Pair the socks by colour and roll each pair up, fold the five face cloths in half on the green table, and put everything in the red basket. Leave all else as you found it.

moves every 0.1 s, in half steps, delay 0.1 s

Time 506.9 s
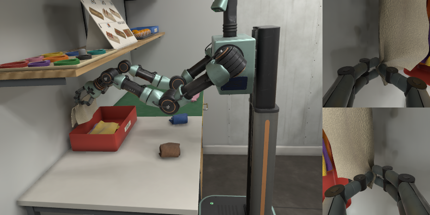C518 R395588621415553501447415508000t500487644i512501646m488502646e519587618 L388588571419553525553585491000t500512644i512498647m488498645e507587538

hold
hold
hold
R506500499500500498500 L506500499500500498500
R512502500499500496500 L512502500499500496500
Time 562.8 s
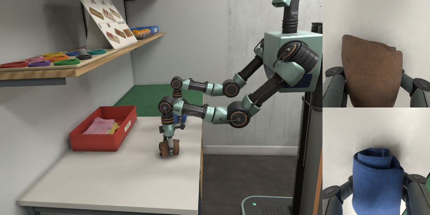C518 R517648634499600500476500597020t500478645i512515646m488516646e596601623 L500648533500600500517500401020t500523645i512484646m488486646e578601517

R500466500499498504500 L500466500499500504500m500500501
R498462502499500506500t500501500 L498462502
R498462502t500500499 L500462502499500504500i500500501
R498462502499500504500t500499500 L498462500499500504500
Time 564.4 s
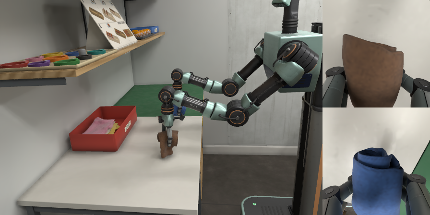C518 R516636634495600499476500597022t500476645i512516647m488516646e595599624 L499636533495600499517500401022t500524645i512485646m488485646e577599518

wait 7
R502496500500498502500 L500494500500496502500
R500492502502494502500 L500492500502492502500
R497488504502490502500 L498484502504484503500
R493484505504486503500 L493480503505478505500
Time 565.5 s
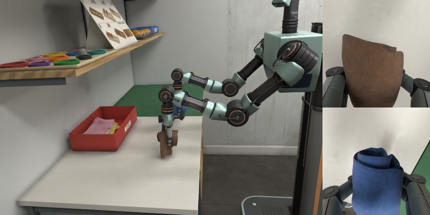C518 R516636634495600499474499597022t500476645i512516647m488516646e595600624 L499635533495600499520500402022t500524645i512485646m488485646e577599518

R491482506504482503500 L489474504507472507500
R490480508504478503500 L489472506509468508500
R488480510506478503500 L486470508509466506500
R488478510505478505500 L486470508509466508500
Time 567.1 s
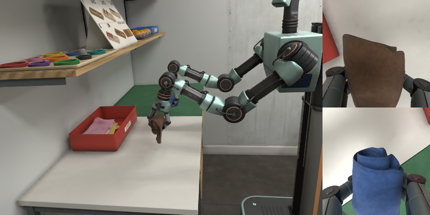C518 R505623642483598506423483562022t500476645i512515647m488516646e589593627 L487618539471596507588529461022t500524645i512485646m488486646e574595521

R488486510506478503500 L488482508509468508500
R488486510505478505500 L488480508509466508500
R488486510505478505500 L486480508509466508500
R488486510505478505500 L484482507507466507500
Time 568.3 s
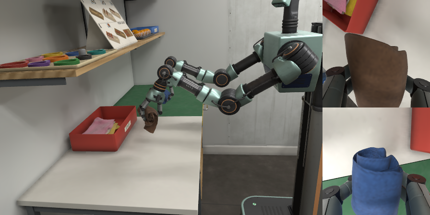C518 R495617649474596505405473519022t500476645i512515647m488516646e585586632 L476607545456590496584543533022t500524645i512485646m488486646e572589529

hold
L502496500
R502498498
hold
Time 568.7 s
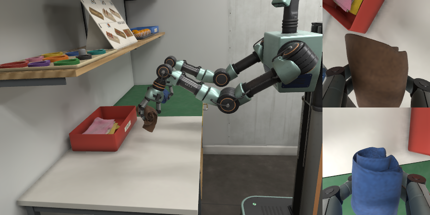C518 R495616649473596504405472515022t500476645i512515647m488516646e585586633 L475607545455589495582543538022t500524645i512485646m488486646e571588529

hold
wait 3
B501501499
B502501497
B504502495
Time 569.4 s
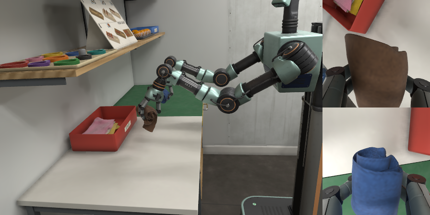C518 R495616649473596504405472515022t500476645i512515647m488516646e585586633 L475606546455589495582543538022t500524645i512485646m488486646e571588530

B505503494
B507504493
B507504492
B508504491
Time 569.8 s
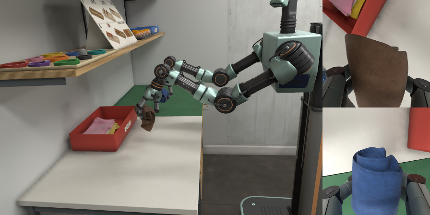C518 R494616652473596505405472517022t500476645i512515647m488516646e584586633 L472607548455589496583543536022t500524645i512485646m488486646e568588530

B508505491
B509505490
B509505489
B510505489
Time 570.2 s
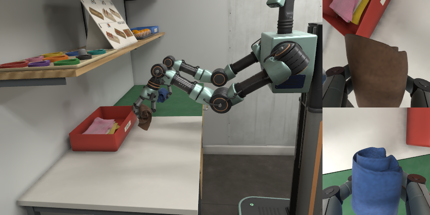C518 R493616654473596505406472520022t500476645i512515647m488516646e582586634 L469606551455589497583543534022t500524645i512485646m488486646e564588531

B509505490
B509505490
B508505491
B507504492
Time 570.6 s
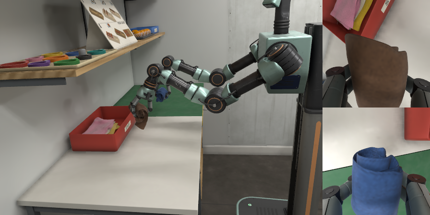C518 R491616659473596506407472523022t500476645i512515647m488516646e581586635 L464607556455589498585543531022t500524645i512485646m488486646e559588533

B505503494
B504503495
B503502496
hold
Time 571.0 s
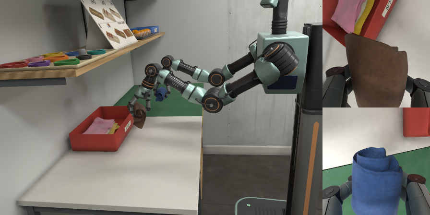C518 R491616660473596507407472524022t500476645i512515647m488516646e579586635 L461606559455589499585543530022t500524645i512485646m488486646e556588534

B501500499
B501501499
B502502497
B504502496
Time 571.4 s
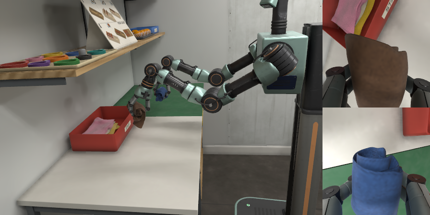C518 R491616661473596507407472525022t500476645i512515647m488516646e579586636 L461606560455589499585543530022t500524645i512485646m488486646e555588534

B506503494
B506503493
B507504492
B508504491
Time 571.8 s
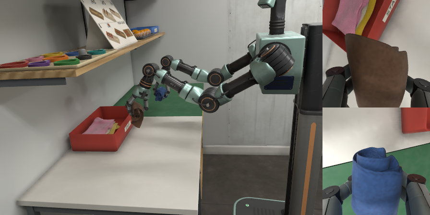C518 R490616663474596508408472527022t500476645i512515647m488516646e578586636 L458607562455589500586543528022t500524645i512485646m488486646e552588535

B509505490
B509505489
B509506489
B509505490
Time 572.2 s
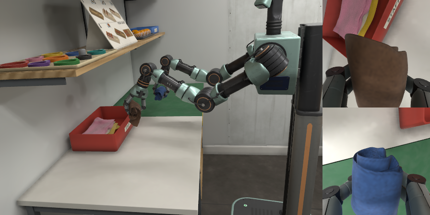C518 R490616666474596508408472529022t500476645i512515647m488516646e577586637 L455606566455589501586543526022t500524645i512485646m488486646e548588537

B509505490
B508505491
B508505491
B507504492
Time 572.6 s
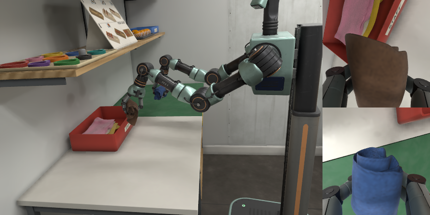C518 R489616670474596509409472532022t500476645i512515647m488516646e575586638 L451607571455589503587543523022t500524645i512485646m488486646e543588539

B506503493
B504502495
B503502496
hold
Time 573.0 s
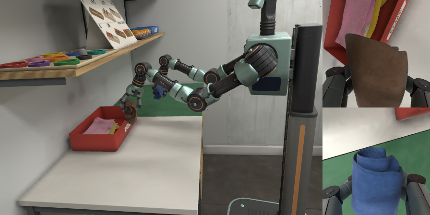C518 R488616672474596510410472534022t500476645i512515647m488516646e574586639 L449607574455589504588543521022t500524645i512485646m488486646e540588540

B501501499
B501500499
B503501497
B504502496
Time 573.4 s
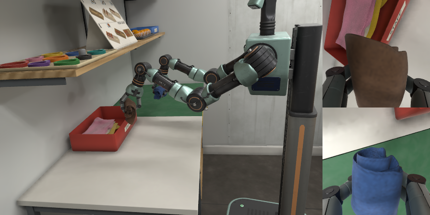C518 R488616673474596510410472534022t500476645i512515647m488516646e574586639 L448606575455589504588543521022t500524645i512485646m488486646e540588540

B505503494
B506504493
B507504492
B508504491
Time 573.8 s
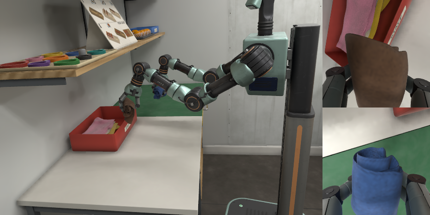C518 R488616675474596510411472536022t500476645i512515647m488516646e573586639 L446606578455589505588543519022t500524645i512485646m488486646e537588541

B509505490
B509505490
B509505490
B509505489
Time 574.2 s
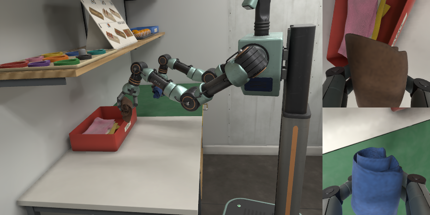C518 R487616679475596511412472538022t500476645i512515647m488516646e571586640 L443607583455589506589543517022t500524645i512485646m488486646e533588543

B509506489
B508505490
B508504491
B507504492
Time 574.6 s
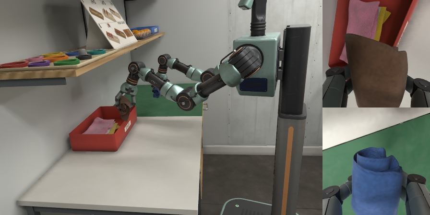C518 R487616682475596512413472541022t500476645i512515647m488516646e570586641 L440607588456589507589543514022t500524645i512485646m488486646e528588546

B506504494
B505503495
B503501496
B502501497
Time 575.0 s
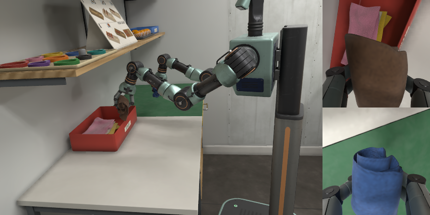C518 R487616684475596512414472542022t500476645i512515647m488516646e569586642 L438607591456589508589543512022t500524645i512485646m488486646e525588547

hold
B501501499
B502501498
B504502496
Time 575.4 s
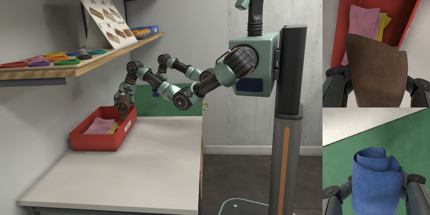C518 R487616685475596512414472543022t500476645i512515647m488516646e568586642 L437606592456589508589543512022t500524645i512485646m488486646e525588548

B505503494
B506503493
B507504492
B508505491
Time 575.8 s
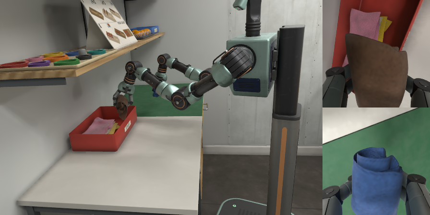C518 R487616687475596513415472544022t500476645i512515647m488516646e568586643 L436607594456589509590543511022t500524645i512485646m488486646e522588549

B508505490
B509505490
B510505490
B509505489
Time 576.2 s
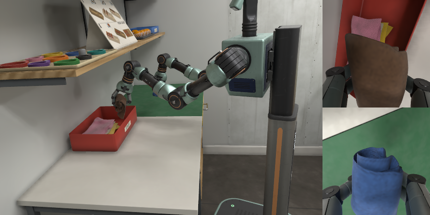C518 R487616691476596513416472547022t500476645i512515647m488516646e566586644 L433606600456589510590543508022t500524645i512485646m488486646e518588552

B509505489
B508505490
B508504492
B507504492
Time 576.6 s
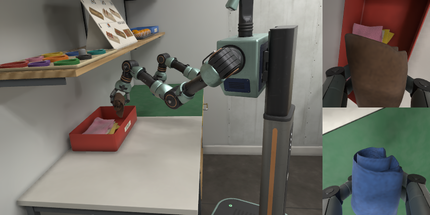C518 R487616694476596514417472549022t500476645i512515647m488516646e565586646 L430607605457589512590543505022t500524645i512485646m488486646e514588555

B506503493
B505503494
B503502497
B502501498
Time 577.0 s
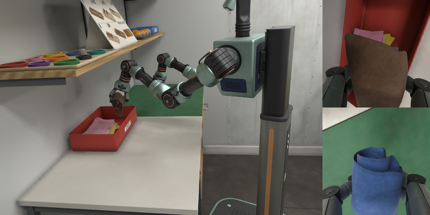C518 R487616697477596514418472551022t500476645i512515647m488516646e564586647 L429607608457589512590543504022t500524645i512485646m488486646e511588557

hold
B501501499
B502502497
B503502496
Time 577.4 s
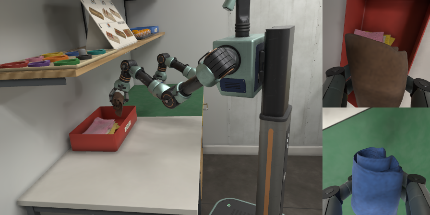C518 R487616697477596515419472551022t500476645i512515647m488516646e564586647 L428606609457589513590543503022t500524645i512485646m488486646e511588557

B505502495
B506503493
B507504492
B508505491
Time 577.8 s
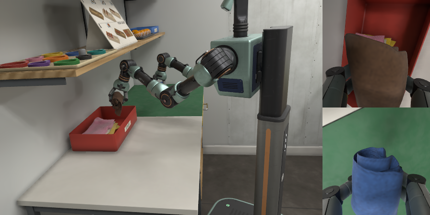C518 R487616700477596515420472553022t500476645i512515647m488516646e563586648 L427607613457589513590543501022t500524645i512485646m488486646e509588559

B509505490
B509505490
B509505489
B509505489
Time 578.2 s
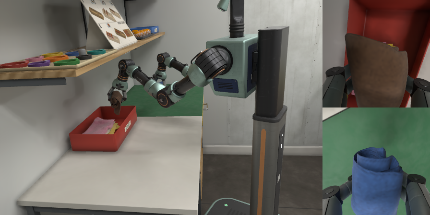C518 R487616703477596516421472555022t500476645i512515647m488516646e562586649 L424607618457589515590543499022t500524645i512485646m488486646e505588561

B509505490
B508505491
B508505491
B507504492
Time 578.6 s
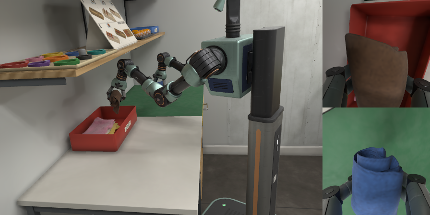C518 R487616707478596516423472557022t500476645i512515647m488516646e560586650 L422607623458589516590543496022t500524645i512485646m488486646e501588565

B506504493
B505503494
B504502495
B503501497
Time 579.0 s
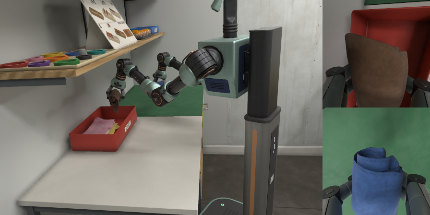C518 R488616709478596517424472559022t500476645i512515647m488516646e560586651 L421607627458589517590543494022t500524645i512485646m488486646e498588567

hold
B501501499
B501501498
B503502496
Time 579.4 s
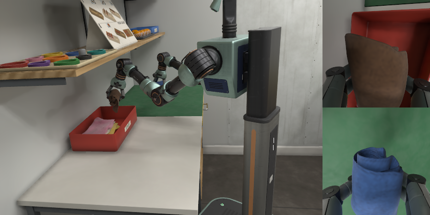C518 R488616710478596517424472559022t500476645i512515647m488516646e559586652 L421607628458589517590543494022t500524645i512485646m488486646e497588568

B504502495
B506503494
B507504493
B508505491
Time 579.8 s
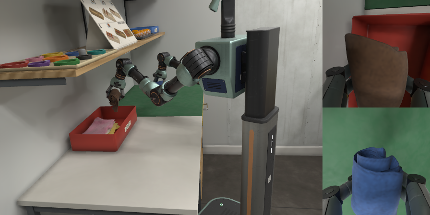C518 R488616712478596517425472560022t500476645i512515647m488516646e559586652 L420607631459589518590543492022t500524645i512485646m488486646e496588569

B508505490
B509505490
B509505490
B509505490
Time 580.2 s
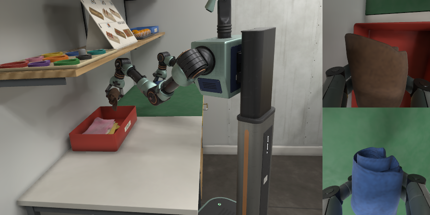C518 R489616715479596518427472562022t500476645i512515647m488516646e558586654 L418606636459589519590543490022t500524645i512485646m488486646e492588572

B509505490
B509505489
B508504490
B507504492
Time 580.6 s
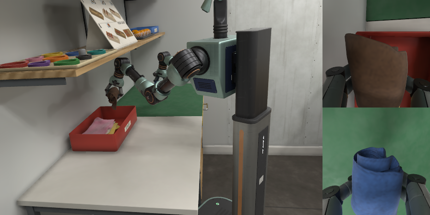C518 R490616719480596518429472565022t500476645i512515647m488516646e556586655 L416607642460589520589543487022t500524645i512485646m488486646e489588576

B506504493
B505503494
B504502495
B503501497
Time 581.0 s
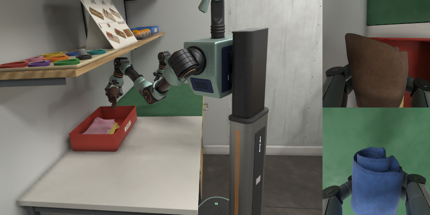C518 R490616721480596519430472566022t500476645i512515647m488516646e556586656 L415606646460589521589543485022t500524645i512485646m488486646e486588579

hold
B501501499
B503502497
B506503493
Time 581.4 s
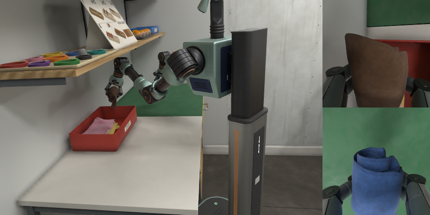C518 R490616722480596519431472566022t500476645i512515647m488516646e556586657 L415606647460589521589543485022t500524645i512485646m488486646e486588579

B507504491
B507505492
B507504493
B505502495
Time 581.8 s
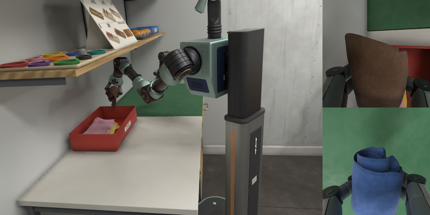C518 R491616725480596519432472568022t500476645i512515647m488516646e555586658 L414607652461589522589543483022t500524645i512485646m488486646e483588582

R503496496
hold
hold
hold
